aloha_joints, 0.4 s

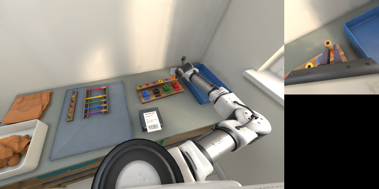R joints 76 86 -98 90 65 -40 30, 872 -300 920, 71 -6 -70, -8 -100 1, 11. Torso joints 678. Base. Camera 245 -6 1463, 62 -5 -78, -7 -100 0
[1.327, 1.509, -1.717, 1.569, 1.132, -0.693, 0.522, 0.10, 0.678, 0.000, 0.000, 0.000]

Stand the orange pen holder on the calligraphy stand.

[1.327, 1.508, -1.717, 1.568, 1.131, -0.693, 0.522, 0.25, 0.678, 0.000, 0.000, 0.000]
